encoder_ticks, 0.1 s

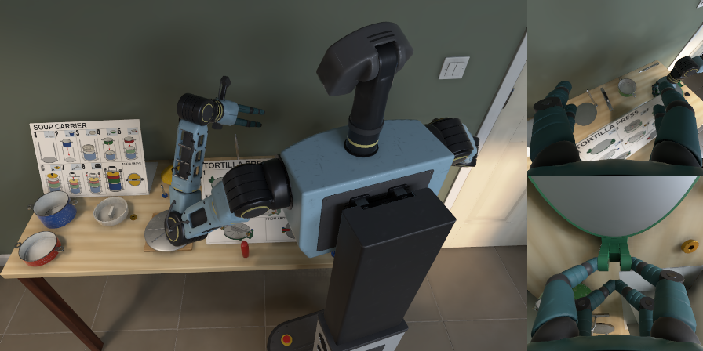R joints 28 49 -61 108 52 -70 -107, 394 -157 68, 7 20 -98, -93 36 0, 30, tips 19 -24 130, 19 23 130, -19 5 130, -19 -5 130. L joints 22 33 8 140 70 -97 90, 437 170 453, 58 -58 -57, -71 -70 0, 112, tips 19 66 131, 19 -66 131, -19 -66 131, -19 66 131. Torso joints 828. Base. Camera -436 334 1080, 68 -18 -71, -29 -96 -4
2370,2600,1355,3281,2637,1252,826,30,19,-24,130,19,23,130,-19,5,130,-19,-5,130,2301,2420,2142,3641,2840,947,3074,112,19,66,131,19,-66,131,-19,-66,131,-19,66,131,828,0,0,2048

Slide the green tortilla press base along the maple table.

2369,2603,1355,3283,2635,1254,825,16,19,-17,129,20,11,127,-19,-6,125,-19,6,125,2302,2420,2141,3641,2839,946,3075,112,19,66,131,19,-66,131,-19,-66,131,-19,66,131,828,0,0,2048
